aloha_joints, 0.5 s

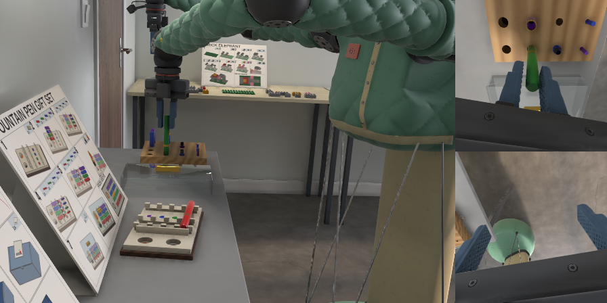R joints 127 93 -114 116 -86 103 -137, 551 -633 305, 0 0 -100, -34 -94 0, 110. L joints 97 11 -105 102 94 -75 -34, 652 -182 138, 0 0 -100, -83 56 0, 21. Torso joints 646. Camera 1089 1123 422, -42 -87 -25, -91 42 5
[1.694, 0.188, -1.824, 1.780, 1.636, -1.317, -0.597, 0.19, 2.222, 1.632, -1.984, 2.022, -1.508, 1.793, -2.389, 1.00, 0.646]

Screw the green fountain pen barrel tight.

[1.722, 0.180, -1.851, 1.779, 1.662, -1.292, 0.505, 0.19, 2.224, 1.631, -1.983, 2.021, -1.506, 1.795, -2.388, 1.00, 0.645]
